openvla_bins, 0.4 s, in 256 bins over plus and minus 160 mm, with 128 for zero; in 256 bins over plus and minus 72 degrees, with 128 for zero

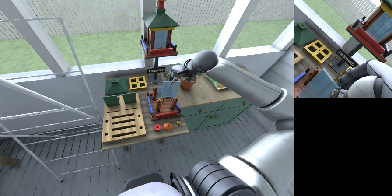R 121 -79 530, -17 63 76, -19 -78 60, 0, tips 14 34 104, 19 46 105, 5 43 106, -8 36 47. Base. Head -15 51. Camera 1440, 0 -63 -78

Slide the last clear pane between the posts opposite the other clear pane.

128 129 131 128 128 128 0 127 128 128 128 128 128 128 128 128 128 128 128 128 128 128 128 128
